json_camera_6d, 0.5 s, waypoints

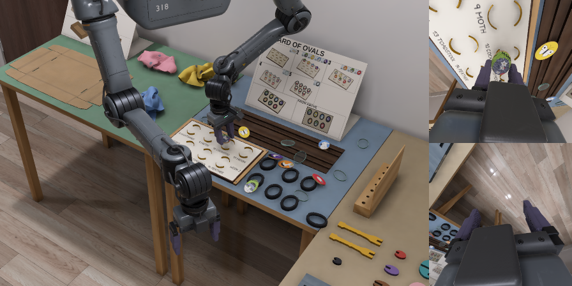R -48 247 1458, 0 77 63, -90 27 -33, 94. L 39 -20 2072, 14 77 63, 79 -46 40, 39. Base. Camera 1361, 0 -77 -63
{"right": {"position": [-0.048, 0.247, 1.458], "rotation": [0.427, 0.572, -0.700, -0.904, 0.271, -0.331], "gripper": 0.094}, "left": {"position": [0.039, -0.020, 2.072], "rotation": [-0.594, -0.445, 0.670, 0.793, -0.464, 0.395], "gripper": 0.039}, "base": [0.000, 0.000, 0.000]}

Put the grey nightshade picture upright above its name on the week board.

{"right": {"position": [-0.048, 0.247, 1.458], "rotation": [0.427, 0.572, -0.700, -0.904, 0.271, -0.330], "gripper": 0.094}, "left": {"position": [-0.033, -0.053, 2.120], "rotation": [0.081, -0.636, 0.767, 0.995, 0.005, -0.101], "gripper": 0.033}, "base": [0.000, 0.000, 0.000]}
